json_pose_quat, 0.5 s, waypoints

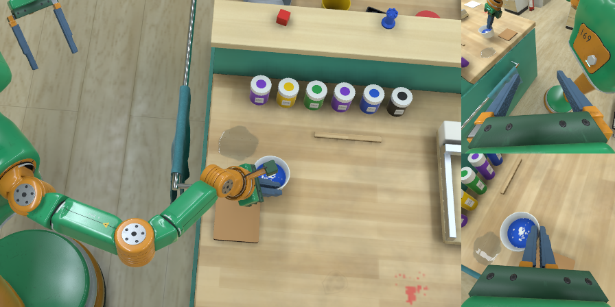R 504 -426 925, 61 -19 -77, -47 -87 -15, 5. L 299 72 1066, -17 -78 -60, -98 17 6, 80. Camera -71 -795 2467, 32 29 -90, 75 -66 6
{"right": {"position": [0.504, -0.426, 0.925], "rotation": [0.011, 0.905, -0.254, 0.341], "gripper": 0.005}, "left": {"position": [0.299, 0.072, 1.066], "rotation": [0.358, 0.585, -0.676, 0.269], "gripper": 0.080}}

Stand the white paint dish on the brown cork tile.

{"right": {"position": [0.404, -0.433, 0.924], "rotation": [0.017, 0.898, -0.282, 0.336], "gripper": 0.000}, "left": {"rotation": [0.357, 0.585, -0.676, 0.270]}}
